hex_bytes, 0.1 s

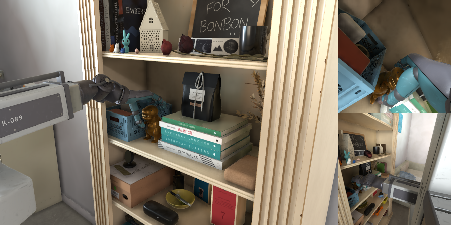R -66 282 957, 49 86 15, 58 -45 67, 86, tips 15 -3 122, 21 98 121, 4 99 123, -12 99 119, -28 97 101. Camera 1352, 0 27 96, 100 0 0

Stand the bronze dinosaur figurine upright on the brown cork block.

8067FF81C80080080013C800800800800800800800800800800800800800800800
